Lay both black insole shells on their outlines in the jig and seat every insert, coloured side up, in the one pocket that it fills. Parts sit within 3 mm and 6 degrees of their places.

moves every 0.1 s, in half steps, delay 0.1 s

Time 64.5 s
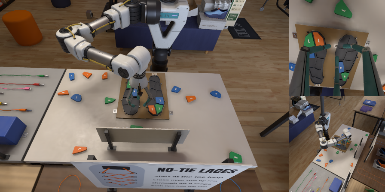C551 R495671377501600500411501545048t500469700i526515700m474515699e417604420

R372498535500544500500
R374502534500544500500
R382508532502542501500
R398514528501540503500
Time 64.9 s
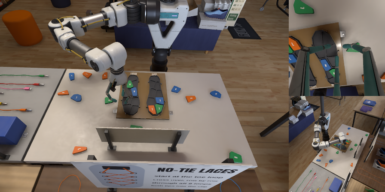C551 R471671383501600499426501568048t500469700i526515699m474515699e403604440

R425516520501532503500
R451512513499524502500
R476506508
hold
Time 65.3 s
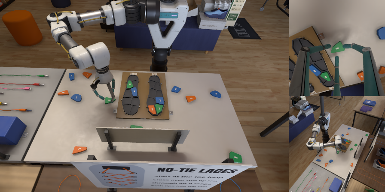C551 R456674387500600500442500582048t500469700i526515699m474515699e397604453

hold
R504498502
hold
hold
hold
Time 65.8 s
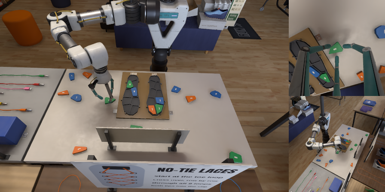C551 R454674387500600499444500583048t500469700i526515699m474515699e396604454

hold
R504498502
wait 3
R504502502
R504508502500502500500
R504518502
R502522501
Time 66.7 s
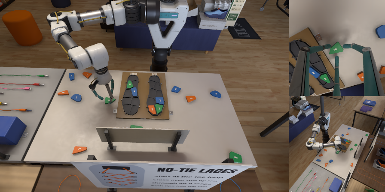C551 R455676387500600500444500583048t500469700i526515699m474515699e396604454

R501518503500500500500
R501512503t500503500i498499500m502498500
Rt500506500i496498500m504497500
Ri496497500
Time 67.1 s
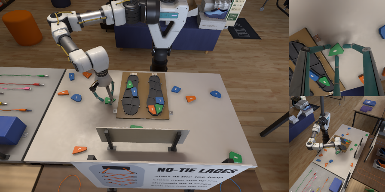C551 R454679387500600500445500583045t500471700i525515699m475514699e396605454

Rt500506500i497498500m504498500
Rt500506500i497498500m504498500
Rt500501500i496498500m501500500
Rt500503499i497498499m504497499
Rt500505498i495497498m506496498
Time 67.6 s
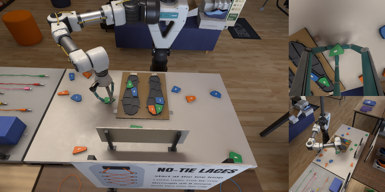C551 R454679387500600500445500583036t500477700i522513700m479513700e396605454

R504496502
R504482502i496497499e498488504
R504464500500502500500t500504499
R508452497500514500500
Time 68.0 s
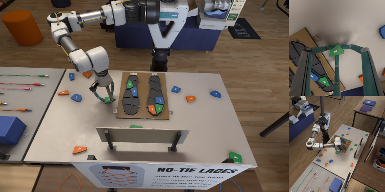C551 R455679387500600500445500583035t500478699i521513699m479513700e396604454

R516452495499530497500
R531466487498556495500
R546482481499580493500
R563494474500598491500
